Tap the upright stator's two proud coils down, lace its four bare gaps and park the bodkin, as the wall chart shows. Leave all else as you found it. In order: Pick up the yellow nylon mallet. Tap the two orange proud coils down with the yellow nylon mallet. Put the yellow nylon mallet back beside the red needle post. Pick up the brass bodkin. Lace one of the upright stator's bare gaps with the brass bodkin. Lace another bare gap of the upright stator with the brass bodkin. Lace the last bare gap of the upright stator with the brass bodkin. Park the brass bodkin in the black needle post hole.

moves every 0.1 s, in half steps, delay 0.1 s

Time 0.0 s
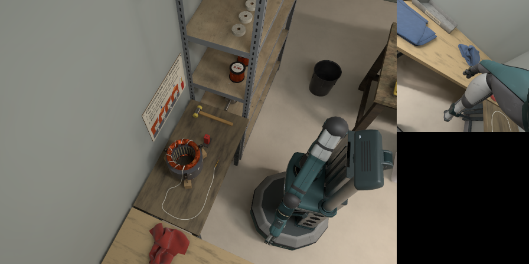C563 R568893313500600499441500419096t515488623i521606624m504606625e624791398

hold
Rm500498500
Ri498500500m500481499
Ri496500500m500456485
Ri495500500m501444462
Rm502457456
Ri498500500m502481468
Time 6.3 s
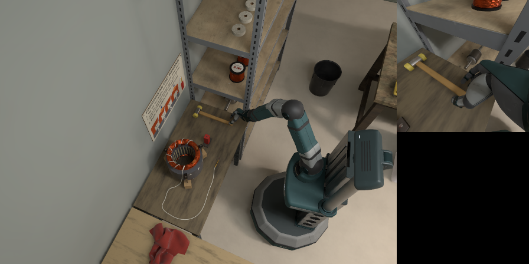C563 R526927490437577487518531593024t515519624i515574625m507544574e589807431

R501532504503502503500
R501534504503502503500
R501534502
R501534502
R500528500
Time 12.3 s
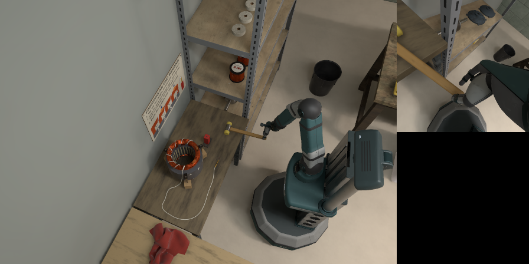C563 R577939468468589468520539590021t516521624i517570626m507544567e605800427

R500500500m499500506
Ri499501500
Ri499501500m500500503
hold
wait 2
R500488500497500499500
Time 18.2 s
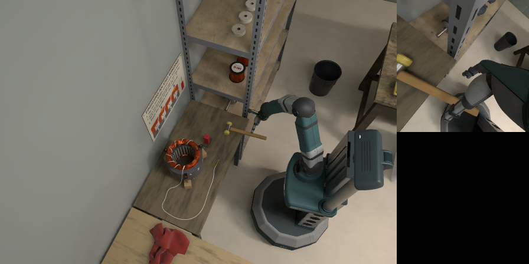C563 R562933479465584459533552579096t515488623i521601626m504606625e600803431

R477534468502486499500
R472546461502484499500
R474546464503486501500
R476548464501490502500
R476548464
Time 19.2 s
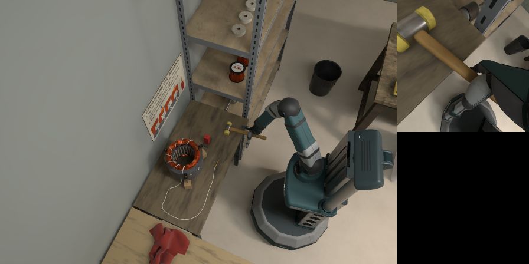C563 R553953465470584455521552583096t515488623i521601626m504606625e586812437

hold
hold
Ri501506498m500490500
Ri501496501m500482501
Ri501482504m500482501
Ri503482504m500484500
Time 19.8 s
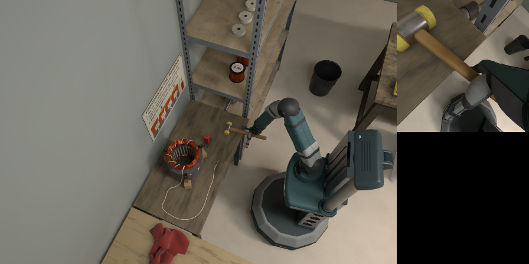C563 R553953464470584455522552583096t515488623i522602625m504598625e586812437

Ri503481502m500485499
Ri501481500m500487499
Ri499481499
Ri498482498
Ri498482496
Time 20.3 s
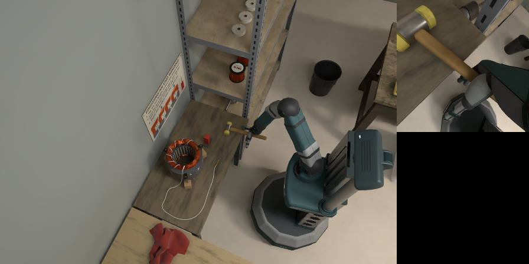C563 R553953464470584455522552583070t515488623i524570629m504575625e586812437

Ri498484495
Ri499489496
Ri499492496
Ri499498498m500493500
Ri499497497m499492502
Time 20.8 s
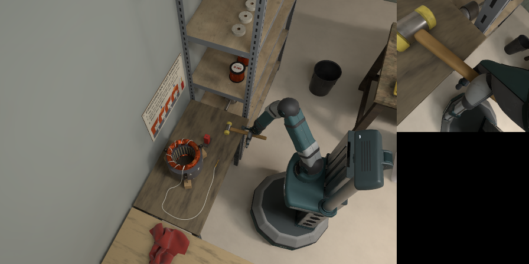C563 R553953464470584455522552583059t515488623i521548623m504574625e586812437

Ri499495496m499491502
Ri499493495m500491501
Ri500493495m500489499
Ri500495495m501490498
Ri500496495
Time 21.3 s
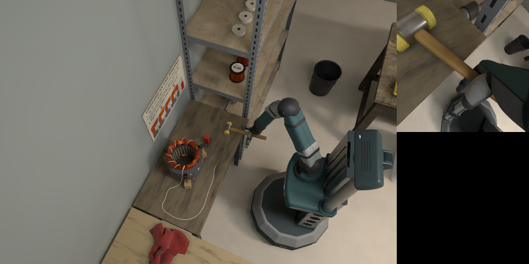C563 R553953464470584455522552583048t515487623i520540617m504561627e586812437

Ri499497496
Ri500497495m500499500
Ri499497495
Ri500497495
Ri500497495
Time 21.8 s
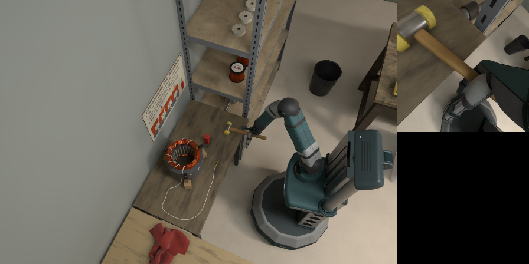C563 R553953464470584455522552583042t515487623i519534609m504555625e586812437

Ri500498495
Ri500500497m500492494
Ri500499495m501484490
Ri500498495m501485490
Ri499498494m501486489
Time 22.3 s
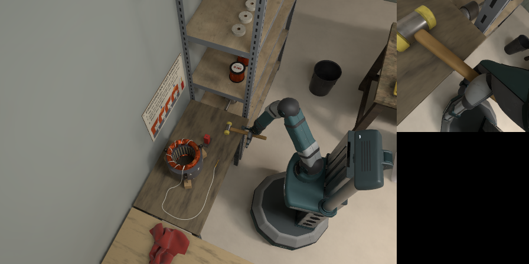C563 R553953464470584455522552583037t515488623i519532602m504547620e586812437

Ri499499495m500487488
Ri500499495m500489488
Ri500500495m500493490
Ri500500495m500496492
Ri500500495m500498494
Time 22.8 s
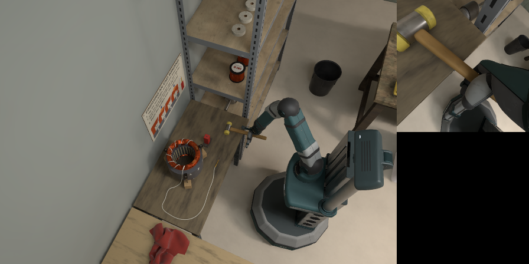C563 R553953464470584455522552583026t515488623i519529593m505528603e586812437

Ri500500495m500499494
Ri500500495m500500495
Ri500501495m500500495
Ri500501495m500500495
Rt502511502i500501496m500501495
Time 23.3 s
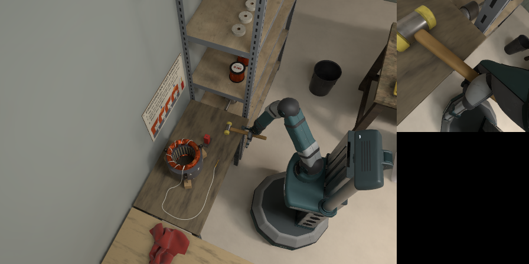C563 R553953464470584455522552583025t515487623i519530585m505526593e586812437

Rt503517503i500501496m500501495
Rt504528504i500501496m500501495
Rt502529503i501501496m500501495
Rt503532500i501502496m500501495
Rt504536493i500502496m500501495
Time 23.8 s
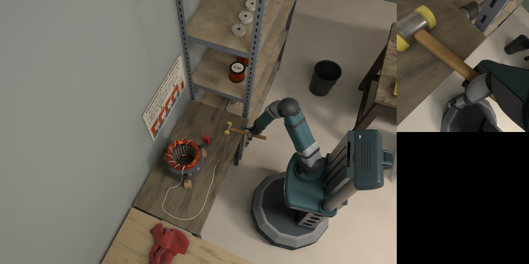C563 R553953464470584455522552583001t519513627i519532578m505527585e586812437

Rt504535490i500501495m500502495
Rt504534487i500501494m500502495
Rt503531482i500500493m500501494
Rt503529481i500500493m501501494
Rt504527479i500499492m501501494
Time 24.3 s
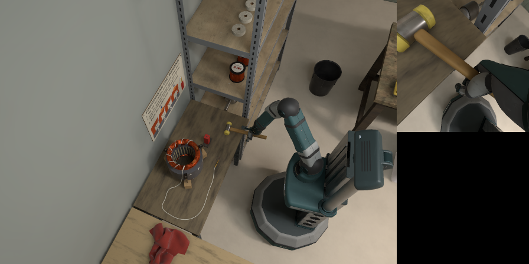C563 R553953464470584455522552583000t524552618i520539575m505531579e586812437

Rt504524479i500499492m500501494
Ri500500492m500502494
R500492500503500501500i500499491m500502495
R501454497511496507500i499499491m500503495
R504410492523490513500i499500492m500503496
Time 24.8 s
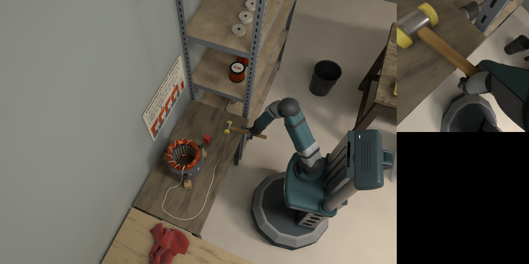C563 R553952464470584455521552583000t524564608i521543571m505533571e586812437

R508384487534484521500m500503496
R508380479538478519500m500504497
R497386478529472512500m500504497
R482392476520468502500m500504497
R462396479523460501500m500504497
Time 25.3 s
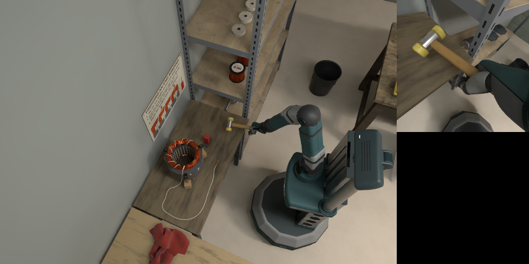C563 R554926462464589472501531595000t525565607i521544571m505538565e604795414

R443396479533454506500
R423400477542450512500m500504497
R410404475547448516500
R399414474554450523500
R396424471555454526500
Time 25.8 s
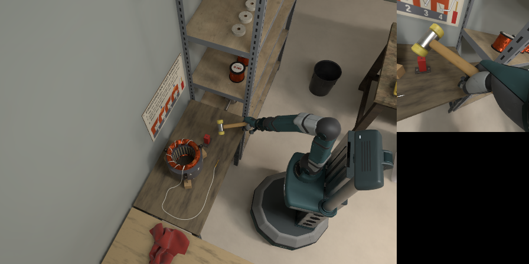C563 R540901457468594487462500592000t525566607i521545571m505540565e618791396

R395440469554460531500
R397454468552466536500
R399466468550472543500
R398474466547474548500
R394480465541478543500
